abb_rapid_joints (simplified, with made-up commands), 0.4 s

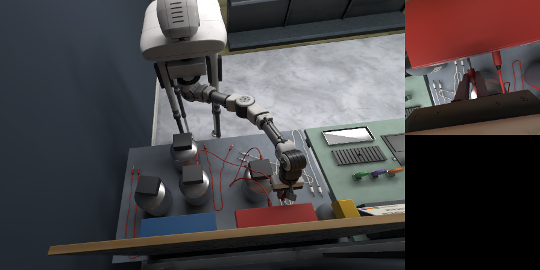R joints -54 102 80 44 -93 -90 9, 875 352 1076, 27 0 -96, 0 -100 0, 15. Torso joints 639. Base. Camera 1067 75 1910, -54 -3 -84, 8 99 -9
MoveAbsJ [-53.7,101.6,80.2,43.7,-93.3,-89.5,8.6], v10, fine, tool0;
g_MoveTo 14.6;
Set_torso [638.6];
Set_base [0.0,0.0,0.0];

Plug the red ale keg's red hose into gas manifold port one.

MoveAbsJ [-44.8,101.9,80.8,28.3,-91.8,-89.5,15.4], v200, fine, tool0;
g_MoveTo 0.0;
